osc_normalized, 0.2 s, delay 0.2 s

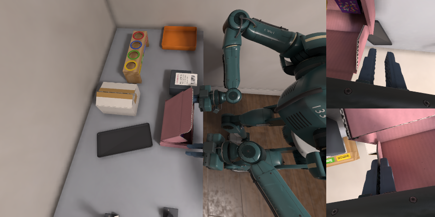R 528 -46 113, 94 -3 -34, 4 100 2, 2. L 499 191 160, 78 -7 -63, 16 98 8, 16. Base. Camera 560 298 756, 9 -41 -91, -99 -11 -5

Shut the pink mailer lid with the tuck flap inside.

[0.000, 0.000, 0.000, 0.000, 0.000, 0.000, 1.00, 0.108, -0.023, 0.123, 0.150, 0.132, -0.244, 0.70, 0.000, 0.000, 0.000]
